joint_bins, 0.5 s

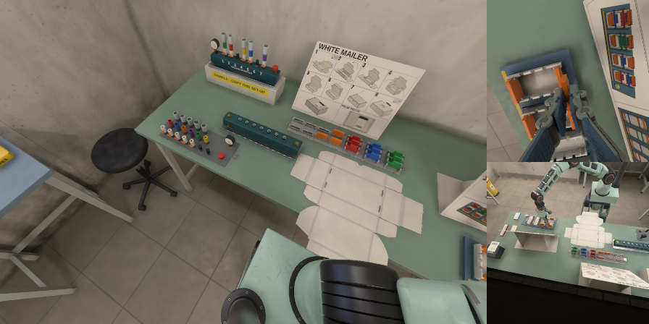R joints 69 61 36 62 -34 67 -122, 427 -499 114, -1 1 -100, 100 -4 -1, 7. Torso joints 402. Base. Camera -21 168 702, 45 25 -86, 48 -88 0

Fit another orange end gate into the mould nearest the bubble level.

127 152 124 76 128 148 101 0 128 128 128 128
